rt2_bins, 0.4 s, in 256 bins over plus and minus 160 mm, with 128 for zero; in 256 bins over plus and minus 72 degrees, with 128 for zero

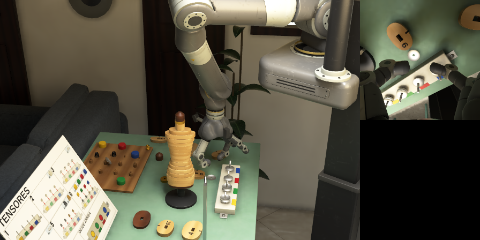R 338 105 58, 0 1 -100, -21 -98 0, 36, tips 0 -31 158, 30 125 157, 0 28 160, -30 125 157. Base. Camera -520 1336 981, 56 -69 -45, -78 -63 -1

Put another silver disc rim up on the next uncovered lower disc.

0 126 126 126 128 128 156 195 128 128 128 128 128 128 128 128 128 128 128 128 128 128 128
